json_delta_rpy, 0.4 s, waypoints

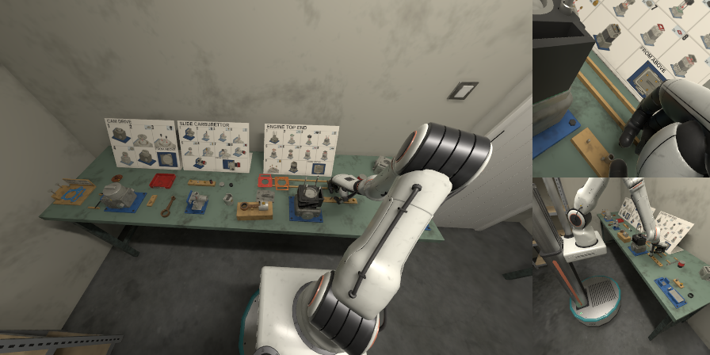R 592 -178 830, 5 3 -100, 94 35 6, 7, tips 24 46 154, 25 87 156, 9 61 105, -14 57 94, -30 55 85. Base. Head 3 49. Camera 19 159 1634, 65 3 -76, 5 -100 0

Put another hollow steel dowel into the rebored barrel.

{"arm": {"position": {"x": -1.0, "y": 4.3, "z": -22.4}, "rotation": {"roll": -0.2, "pitch": -0.1, "yaw": -0.4}, "grip": 0.01, "thumb": {"thumb_x": 0.1, "thumb_y": 3.5, "thumb_z": -0.8}, "index": {"index_x": 0.0, "index_y": -3.4, "index_z": -1.0}, "middle": {"middle_x": 0.0, "middle_y": 0.9, "middle_z": -1.8}, "ring": {"ring_x": -0.6, "ring_y": 0.5, "ring_z": -1.7}, "little": {"little_x": 0.0, "little_y": 0.5, "little_z": -2.3}}, "base": {"forward": 0.1, "left": 0.0, "turn_left": 0.0}}
